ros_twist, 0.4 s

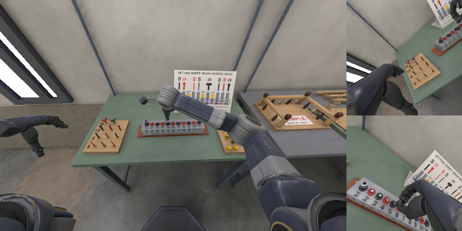R 561 33 155, -1 0 -100, 100 -1 -1, 9, tips 15 35 124, 24 59 125, 6 59 125, -10 42 56, -22 42 51. L 349 439 254, 0 0 -100, -100 0 0, 96, tips 15 12 123, 21 -106 124, 4 -106 125, -13 -107 122, -28 -104 102. Base. Head 0 46. Camera 114 2 615, 70 0 -72, 0 -100 0

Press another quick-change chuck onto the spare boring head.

right_twist: {linear: {x: 0.010, y: 0.196, z: -0.007}, angular: {x: 0.00, y: 0.01, z: 0.11}}
right_gripper: {position: 0.000}
right_thumb: {thumb_x: 0.000, thumb_y: 0.000, thumb_z: 0.000}
right_index: {index_x: 0.000, index_y: 0.000, index_z: 0.000}
right_middle: {middle_x: 0.000, middle_y: 0.000, middle_z: 0.000}
right_ring: {ring_x: 0.000, ring_y: 0.000, ring_z: 0.000}
right_little: {little_x: 0.000, little_y: 0.000, little_z: 0.000}
left_twist: {linear: {x: 0.000, y: 0.001, z: 0.000}, angular: {x: 0.00, y: 0.00, z: 0.00}}
left_gripper: {position: 0.096}
left_thumb: {thumb_x: 0.000, thumb_y: 0.000, thumb_z: 0.000}
left_index: {index_x: 0.000, index_y: 0.000, index_z: 0.000}
left_middle: {middle_x: 0.000, middle_y: 0.000, middle_z: 0.000}
left_ring: {ring_x: 0.000, ring_y: 0.000, ring_z: 0.000}
left_little: {little_x: 0.000, little_y: 0.000, little_z: 0.000}
cmd_vel: {linear: {x: 0.000, y: 0.000}, angular: {z: 0.000}}
head: {pan: 0.00, tilt: 0.00}
